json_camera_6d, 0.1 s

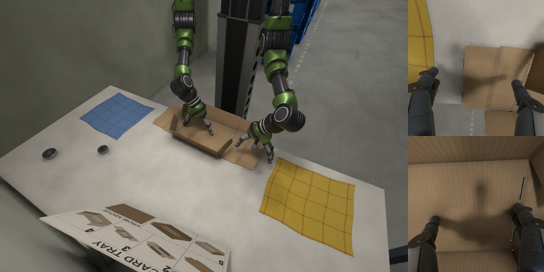R -29 -42 933, 1 66 75, -88 -35 32, 126, tips 0 -75 146, 12 74 147, -12 74 147. L 209 65 784, 1 66 75, -86 -38 34, 126, tips 0 75 145, 12 -74 147, -12 -74 147. Base. Camera 693, -2 -66 -76
{"right": {"position": [-0.029, -0.042, 0.933], "rotation": [-0.478, 0.662, -0.577, -0.878, -0.354, 0.321], "gripper": 0.126, "thumb": [0.000, -0.075, 0.146], "index": [0.012, 0.074, 0.147], "middle": [-0.012, 0.074, 0.147]}, "left": {"position": [0.209, 0.065, 0.784], "rotation": [-0.515, 0.648, -0.560, -0.857, -0.384, 0.344], "gripper": 0.126, "thumb": [0.000, 0.075, 0.145], "index": [0.012, -0.074, 0.147], "middle": [-0.012, -0.074, 0.147]}, "base": [0.000, 0.000, 0.000]}

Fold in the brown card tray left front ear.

{"right": {"position": [-0.030, -0.038, 0.940], "rotation": [-0.479, 0.664, -0.574, -0.878, -0.355, 0.322], "gripper": 0.117, "thumb": [0.000, -0.068, 0.148], "index": [0.012, 0.068, 0.149], "middle": [-0.012, 0.064, 0.150]}, "left": {"position": [0.239, 0.070, 0.782], "rotation": [-0.515, 0.651, -0.557, -0.857, -0.382, 0.347], "gripper": 0.126, "thumb": [0.000, 0.075, 0.146], "index": [0.012, -0.074, 0.147], "middle": [-0.012, -0.073, 0.147]}, "base": [0.000, 0.000, 0.000]}
